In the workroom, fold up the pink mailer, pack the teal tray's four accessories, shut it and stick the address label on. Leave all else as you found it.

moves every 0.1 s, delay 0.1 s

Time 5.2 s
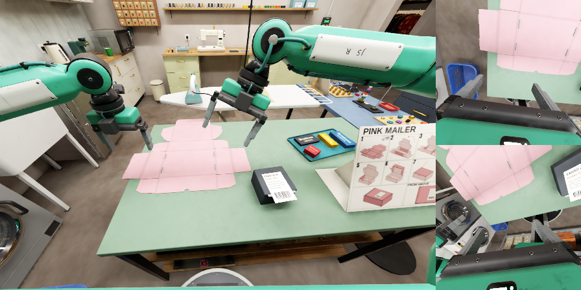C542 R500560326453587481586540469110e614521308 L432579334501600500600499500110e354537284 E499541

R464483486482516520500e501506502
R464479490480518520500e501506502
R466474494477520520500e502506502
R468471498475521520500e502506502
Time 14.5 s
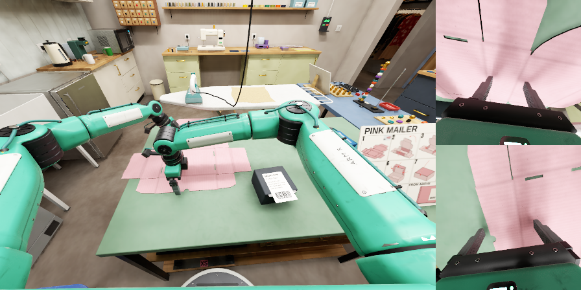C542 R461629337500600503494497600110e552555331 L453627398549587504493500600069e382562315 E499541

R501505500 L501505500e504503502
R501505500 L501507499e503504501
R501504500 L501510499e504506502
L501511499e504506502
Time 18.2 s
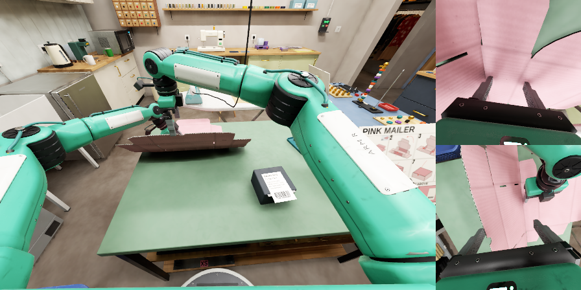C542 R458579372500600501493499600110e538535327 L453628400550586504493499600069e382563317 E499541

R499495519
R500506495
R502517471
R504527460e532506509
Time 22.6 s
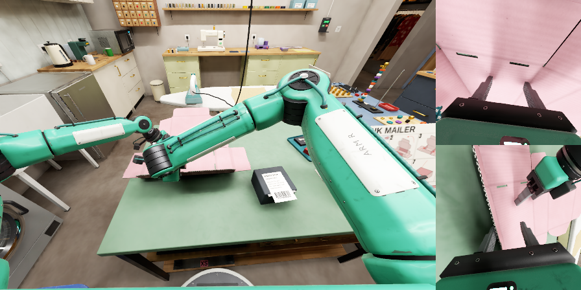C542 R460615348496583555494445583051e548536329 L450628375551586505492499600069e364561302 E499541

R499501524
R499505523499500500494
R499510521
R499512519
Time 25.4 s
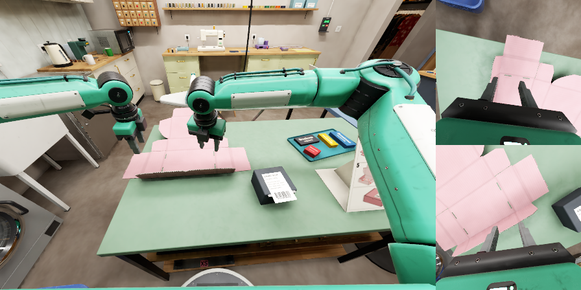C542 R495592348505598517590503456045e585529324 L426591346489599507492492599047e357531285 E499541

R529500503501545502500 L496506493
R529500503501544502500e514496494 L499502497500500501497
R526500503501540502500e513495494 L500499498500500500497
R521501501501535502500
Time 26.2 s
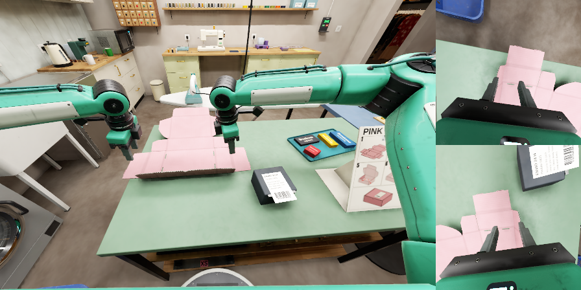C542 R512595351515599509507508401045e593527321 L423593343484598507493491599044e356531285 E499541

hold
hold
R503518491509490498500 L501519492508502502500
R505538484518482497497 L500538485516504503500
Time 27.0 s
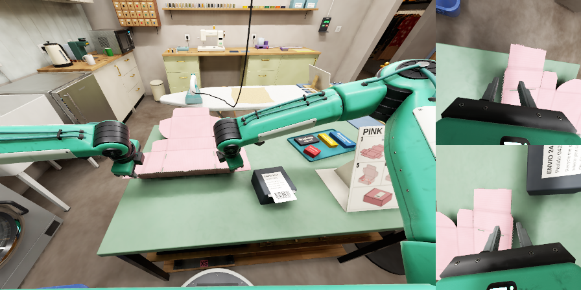C542 R514616344513590543538535414036e594532323 L423615337481591536500463593044e350542281 E499541

R504517507e501512503 L497516506e499513503
R503512505500500500488e501508502 L498510504500500500469
L500504501
hold
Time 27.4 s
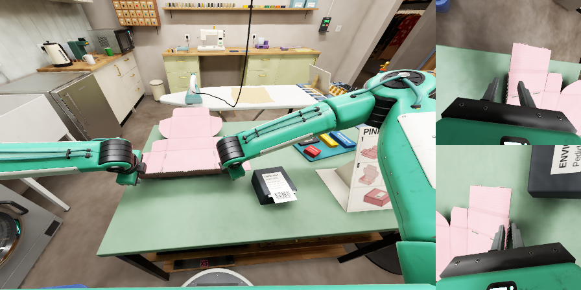C542 R515621346513589543538536415013e593535323 L421620339481591537500462593021e350546281 E499541

R501499499
R501499500 L501499500500501501487
R500497505 L501497505500505502500
R498495510500499500487 L501496509499511505500
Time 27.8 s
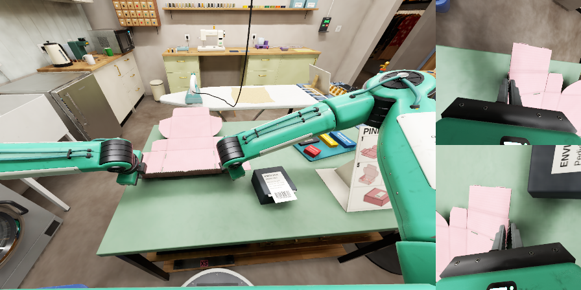C542 R515621346513589543538536415013e594535323 L421620339481591538502462593003e350546281 E499541

R495493515500490497500 L504493516499524510500
R491491519500480492500 L507491521498537515500e507489509
R487492519501467487500e487487501 L512490522498543518500e510485511
R482492518501458483500e485485500 L517490521498545519500e512485514
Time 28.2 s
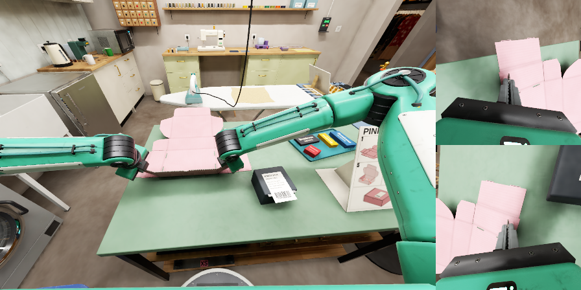C542 R512618354511588546558532425002e591531323 L423617347483588544546468583002e353542284 E499541

R478493515501454481500e482487501 L522492518498546519500e513486515
R474494511502453481500e481488501 L526493515499546519500e514486515
R472496505502453481500e479488501 L528495510499546519500e515486515
R472499500502454481500e479490501 L530497505499546519500e512494514
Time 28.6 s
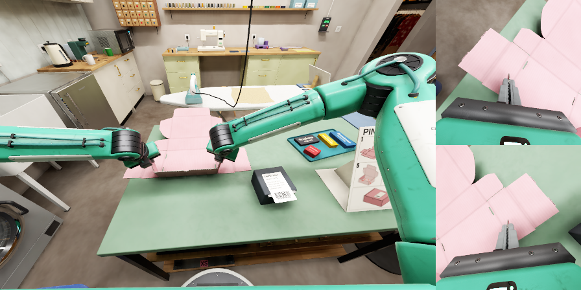C542 R502615360501586551598509483002e583525323 L433614354492585551595491530002e358536290 E499541

R473501495501454481500e480491500 L531500500498546519500e509500514
R474503490501454481500e480491500 L530502495498545519500e512496513
R476505486501454482500e481492500 L528503490498545519500e512493512
R479506482501455482500e481493499 L526505485498545519500e508500511
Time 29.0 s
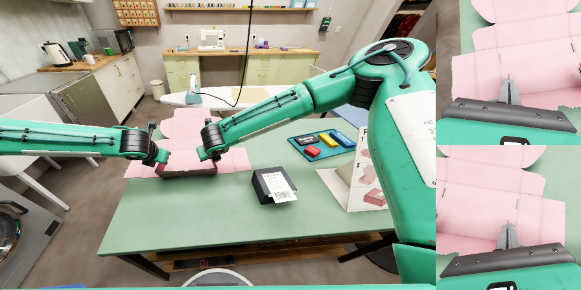C542 R490616358489587549583481552002e575521323 L445615354504586551590519461002e363534294 E499541

R484507480501458483500e483493499 L522506483498542517500e508499509
R488508480501462484500e485494499 L517507482499538515500e510493507
R492507483501470487500e488496499 L513506484499530513500e507496507
R496505488501481492500e492498500 L508504488499519509500e501508504
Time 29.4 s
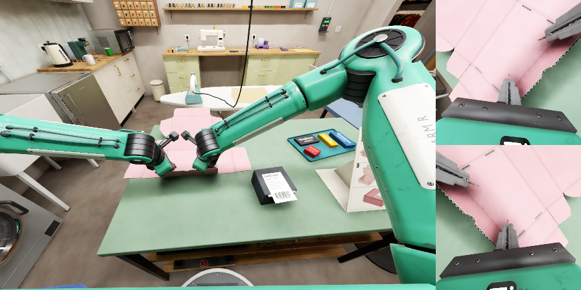C542 R483619350483589542531465588002e569517322 L453618347512589544544535417002e365533297 E499541

R501499502500506502500e499503501 L501498501500495498500e496514501
R505495514499530512513 L494494513501471488512
R512492521498543518500e513511504 L486491519501457482500
R519491521498547520516e516510503 L481491518502453481528
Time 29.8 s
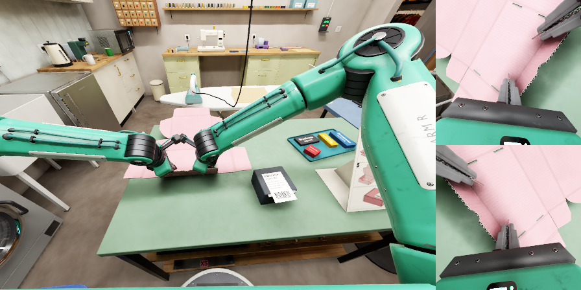C542 R484618352485588544551468580015e572519323 L451617350509588547562532428012e362539295 E499541

R523490516499547519500e518509502 L477491513502453481500
R525491510499544518510e517508500 L476491506502456482510
R522488502500537515500 L479487498502464485500
R517483495500528511505 L485483492502472489505
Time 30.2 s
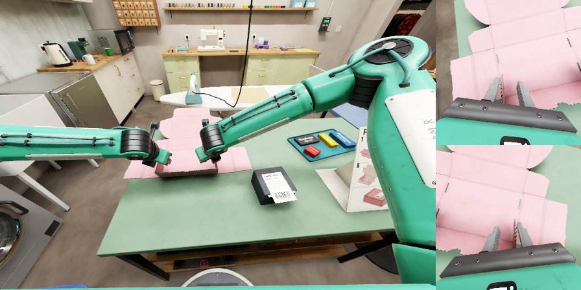C542 R494614359493586551596491528040e580522322 L441613354500585552599509486040e357543290 E499541

R512477488500517507500 L491477487501483494500e494493490
R507474485500508503500 L497474484500492497500e496488490
R503483489 L501482489
R501494495 L501494496
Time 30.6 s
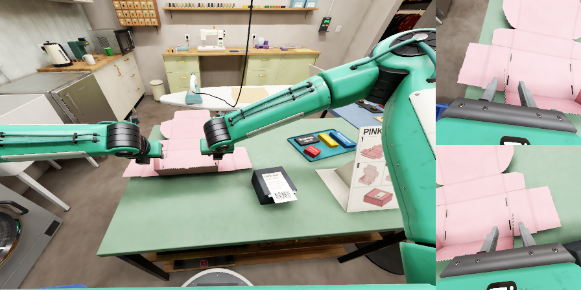C542 R498605354497585552600500506045e583517320 L437603349496585552600500508045e355540286 E499541

hold
hold
hold
hold
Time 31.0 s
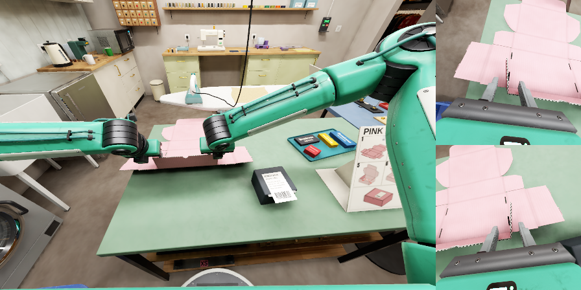C542 R498604354497586552600500506045e583517319 L437603349496585552600500508045e355540286 E499541

R521500499494499505506 L510500516493500500515
R541500499488497511512e566514484 L519501534485500499531
R551501500483496516500 L526502542482500499500
R548501498479495518506 L524502540483500499518
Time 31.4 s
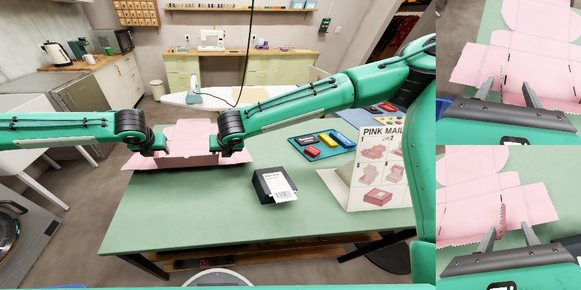C542 R509605354487590541599511508057e607523313 L443604359497592539600500508076e365537298 E499541

R544502499478495519500 L520509536483500499500
R540504502478495518505 L517517532484500498512
R533510509481495516500 L513526523485500498500
R523515514485496514500 L507530513487500499505e524517521
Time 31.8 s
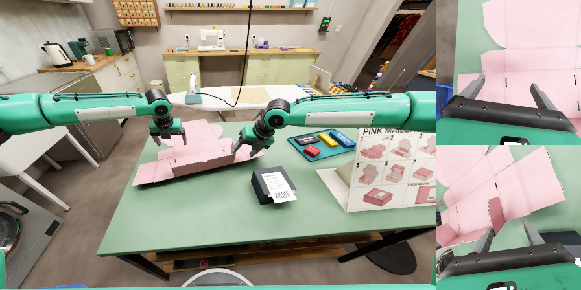C542 R529607355456590506590544506068e630541302 L452611375499599511600500508105e379542312 E499541

R513515514491498508500 L503526505491500499500e517513514
R506511511497499502500 L501518500494500499500
R502505505 L499509497
L499502498
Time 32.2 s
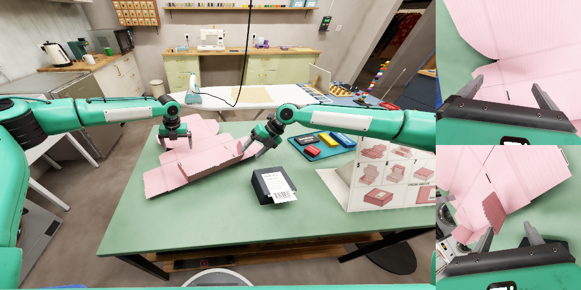C542 R533613360450586497586551504068e631548302 L453620377500600500600500508110e384546316 E499541

L500499499500500500500
hold
hold
hold
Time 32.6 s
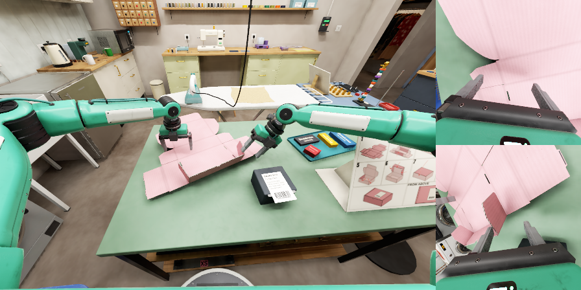C542 R534613360450587497586550504068e631548302 L453620377500600500600500508110e384546316 E499541

hold
R499499499 L499499499
R498499499 L498499499
hold
hold
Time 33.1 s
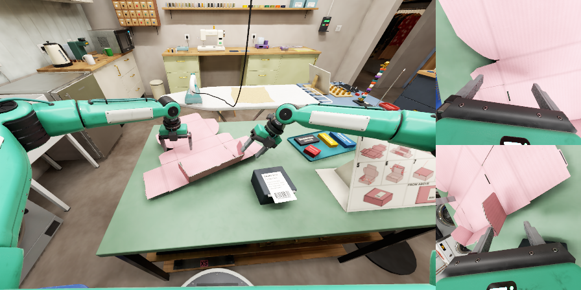C542 R533613360450587497586550504068e631548302 L453620377500600500600500508110e384546316 E499541

hold
Re496489502
Re491474503
Re488468503
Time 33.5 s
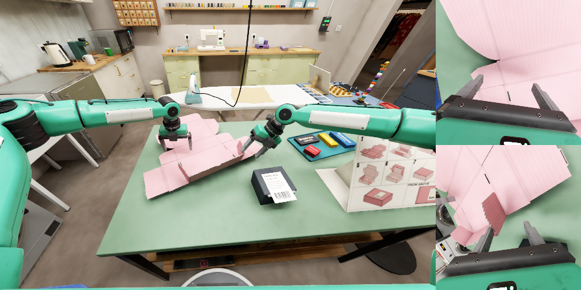C542 R533613360450586497586550504068e629542302 L453620377500600500600500508110e384546316 E499541

Re486468503
Re484468503
Re482468503
Re480469503
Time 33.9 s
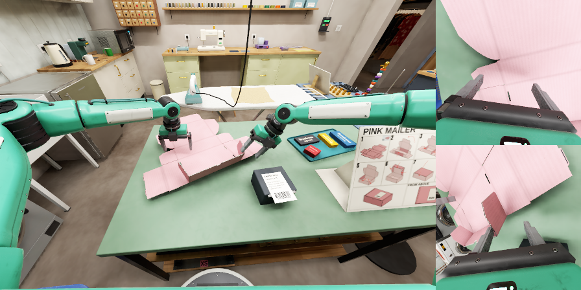C542 R533613360450586497586550504068e623527303 L453620377500600500600500508110e384546316 E499541

R500499499e478470503
Re476472503
Re476475503
R501499499e483485503
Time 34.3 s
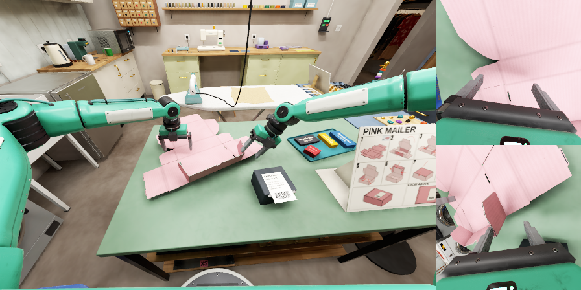C542 R533613360450586497586550504068e614514303 L453620377500600500600500508110e384546316 E499541

hold
hold
hold
hold
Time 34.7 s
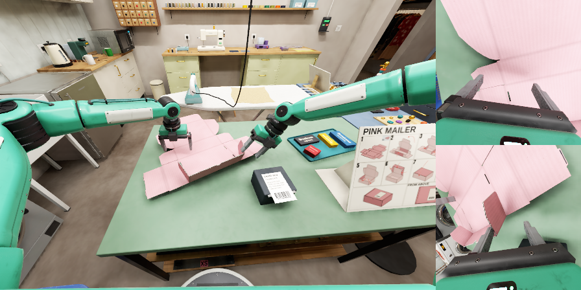C542 R533613360450586497586550505068e612513303 L453620377500600500600500508110e384546316 E499541

R506499510500496500500e507517506 L512498495500492500500
R513498521500491500500e513532510 L524498491500485500500
R518499525500489500500e512537511 L530498490500482501500
R517499525500489500500e508537512 L530498490500482501500
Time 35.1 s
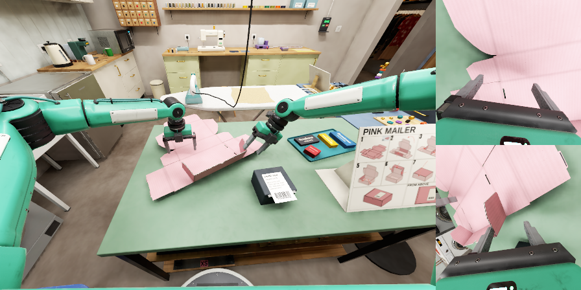C542 R539613369451586490585550516068e617523306 L463620373499600500595501530110e388545318 E499541

R516498524500489500500e504537513 L528497489501482500500
R516498524501489500500e500534513 L525497490501483499500
R516498525501489500500e495533514 L516498493500489499500
R515498525500490500500e490530515
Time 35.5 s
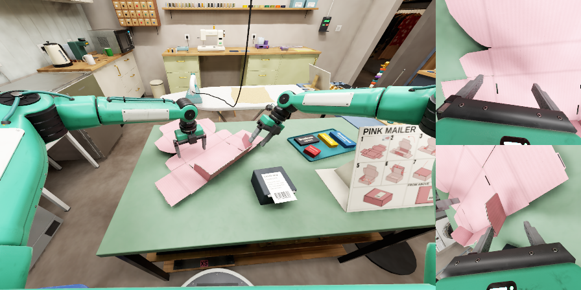C542 R546612379453586483582550529068e618537311 L471619370500600500588500548110e394543321 E499541

R515499525500490500500e483522517 L499500499500500500500
R514498523501490500500e480514516
R508498513501494500500e485509512 L499499499
R503499503500498499500e493506505
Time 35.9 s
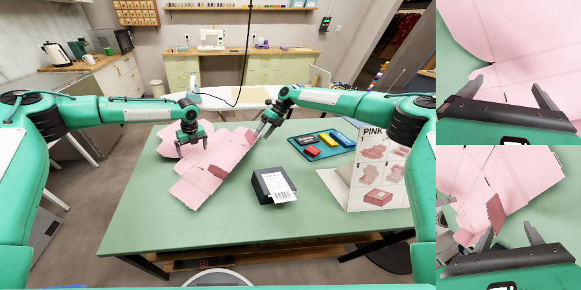C542 R552612388455586477577551539068e612544316 L471619370500600500588500548110e394543321 E499541

Re496504503
hold
R499499501500499500500 L502499499500499500500
R500499511500495500500 L512499498500492500500
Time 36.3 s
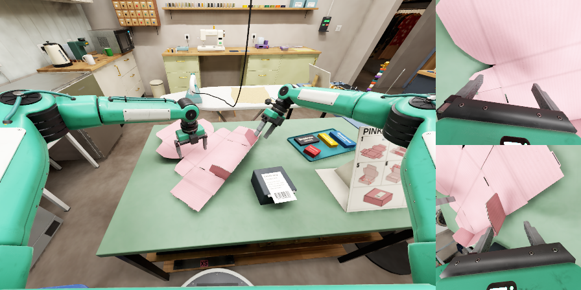C542 R552612389456586476577550540068e611545317 L472619370500600500587500549110e395543321 E499541

R502499521501491500500 L524499496500484500500
R503499526501489500500 L529500495500481500500
R503499525500489500500 L528500495501482500500
R501499519500491499500 L522499496501486500500e519497506
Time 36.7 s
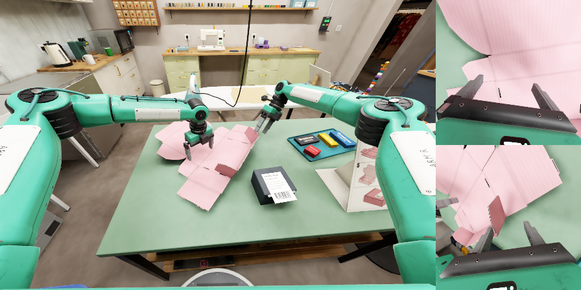C542 R553612400460586469569551552068e596551325 L485619368499600500570500571110e403543324 E499541

R500499514500493499500 L516498496500489500500
R501498511501495499500 L513498496500491500500
R501499509501495500500 L513499497500491499500
R500498504500496500500 L509499498500494499500
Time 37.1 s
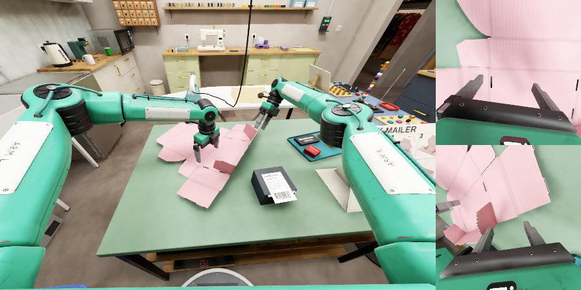C542 R554611406462586467565551557068e577557330 L490619367500600499560501580110e409542326 E499541

hold
hold
hold
R500499495
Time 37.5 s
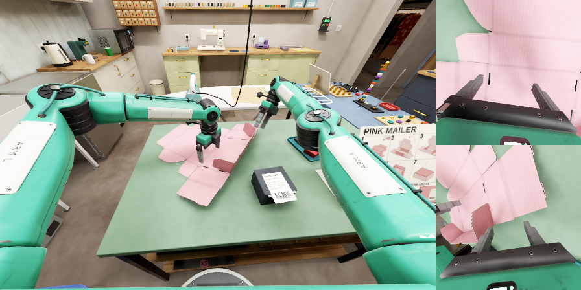C542 R554612406463586466564551558068e569561331 L491619367500600499559501581110e410542326 E499541

Re501501500
Re503500500
Re504499500
Re504499500
Re504499500
Re504499500 L500499499
R500495495501499500500
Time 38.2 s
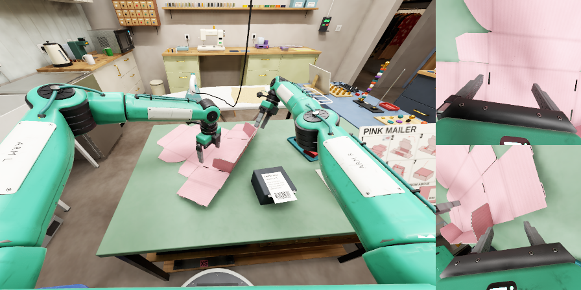C542 R554612406463586466564550558068e568561331 L491619367500600499559500581110e410542326 E499541

R502485494502496500500
R504476493505490501495
R506472491511479501500
R504474489515469501495
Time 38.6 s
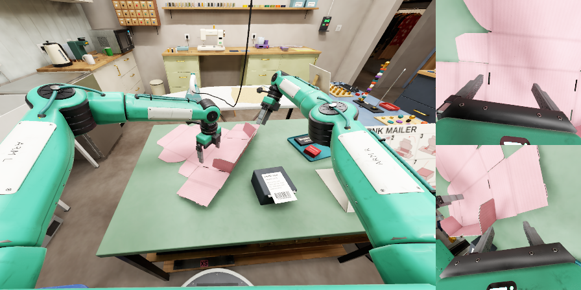C542 R555603405468589468552545573063e580551329 L491619367500600499559501581110e410542326 E499541

R498478485517465502500
R493484481517464502497
R491489478517464502500e532479485
R489492477517464502497e528483486
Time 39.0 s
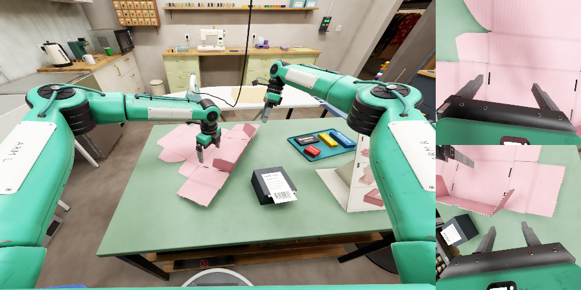C542 R553596398481596478503523597057e597539322 L491619367500600499559501581110e410542326 E499541

R488494477517464502500e526488486
R487495477517464502497e525493486
R487495477516465502500e523495486
R487494478516465502497e521497487
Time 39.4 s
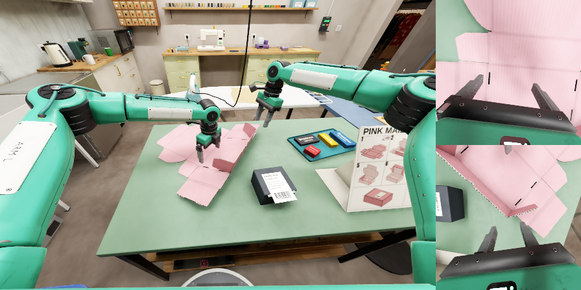C542 R548594389486599495450497587051e610534315 L491619367500600499559501581110e410542326 E499541

R486496478517464502500e522502487 L499499499
R485498477515468502496e520504488
R486502477510479501500e513503492
R487509480505490501495
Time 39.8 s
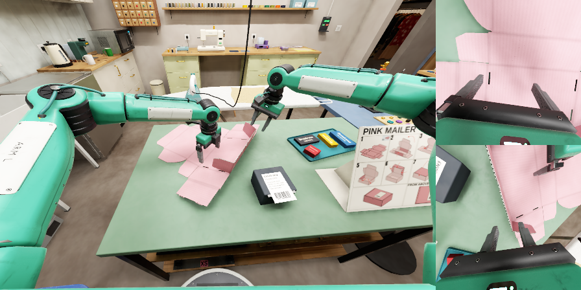C542 R542594380483598510418480553044e618534309 L491619367500600499559501581110e409542326 E499541

R490519490
R493526499500500500490
R495525502
R496518501499500500485e494507506
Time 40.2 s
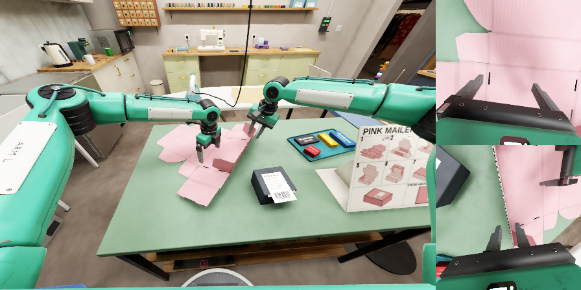C542 R539604378482598511416479551029e618539310 L491619367500600499559501581110e410542326 E499541

R497510500
R498505500500500500485
hold
hold
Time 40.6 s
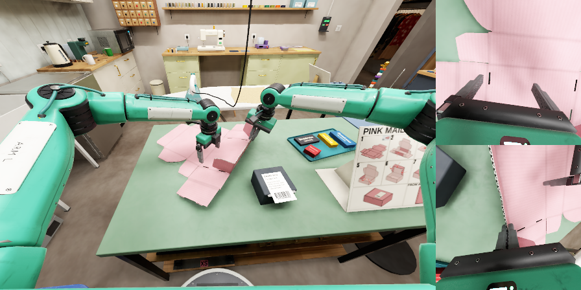C542 R538607378482598510416479551002e617539311 L491619367500600499559500581110e409542326 E499541

hold
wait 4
R496499493501503500500 L495499498500502500500
R492499486501506500500 L490499496500505500500
R487499479500509500500 L484499494501509500500
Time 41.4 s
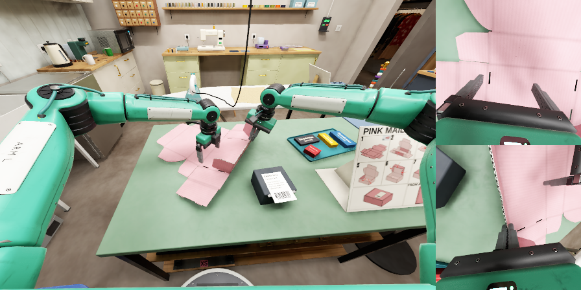C542 R537607376482598511418479553002e618539311 L489619367500600499561501580110e407542326 E499541

R481499473500511500500 L479499493501512500500
R476499469500514500500e491489503 L475499494500515500500
R473499467500516500500e487487505 L472499495499516500500
R469499467500516500500e482488508 L469499497499517500500
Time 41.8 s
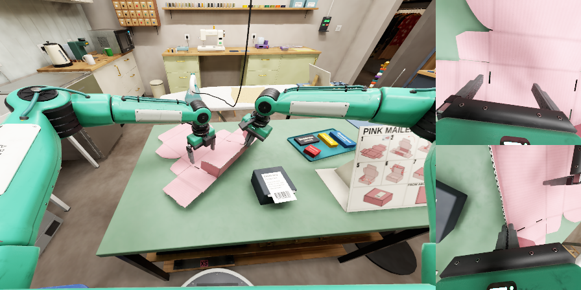C542 R528607365485598515430479568002e615534311 L480619365500600500575500566110e398543322 E499541

R466500468499517500500e476488511 L469499498500518500500
R464500471499517500500e470488513 L469499500500518500500
R462499473499517500500 L469499502500518501500
R461499476500517500500 L470499505500517501500
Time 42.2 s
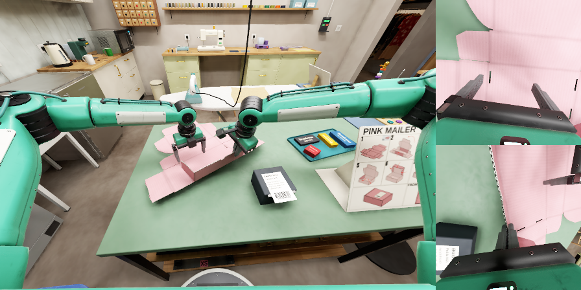C542 R513607352490598518451479585002e603528317 L467619365500600500590500543110e387544317 E499541

R462499479500516500500 L472499506500516500500
R464499483500515501500e460492512 L474499508500516500500e488502491
R466499487500514501500e460493510 L477500508500515500500e491501493
R469499489500512500500e464496508 L480499508500512500500
